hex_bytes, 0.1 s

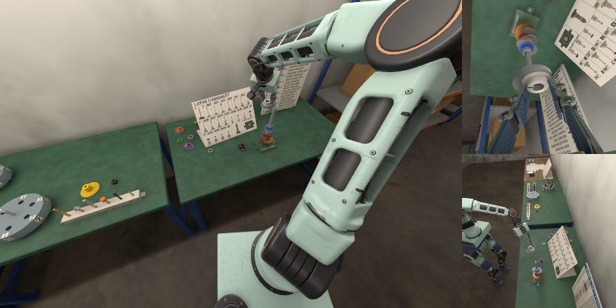R 175 406 662, 29 82 50, -86 0 51, 35. Base. Camera 803, 0 78 63, 100 0 0

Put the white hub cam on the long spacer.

7307C888E8868178AEFF1800800800
